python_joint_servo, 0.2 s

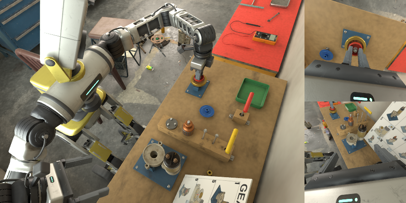R joints 12 64 38 135 -65 89 -22, 313 -243 216, 47 67 -58, 88 -40 25, 110. L joints 93 64 -78 105 -85 104 -141, 418 311 86, 0 0 -100, 5 100 0, 18. Torso joints 282. Base. Camera 559 -257 731, -34 46 -82, 88 46 -11
right.servo_j([0.214, 1.120, 0.659, 2.358, -1.137, 1.547, -0.377])
right.gripper.move(0.110)
left.servo_j([1.620, 1.123, -1.367, 1.840, -1.485, 1.807, -2.466])
left.gripper.move(0.018)
torso.move(0.282)
base.move(0.000, 0.000, 0.000)

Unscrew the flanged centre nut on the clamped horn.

left.servo_j([1.623, 1.121, -1.365, 1.835, -1.484, 1.811, -2.469])
left.gripper.move(0.000)
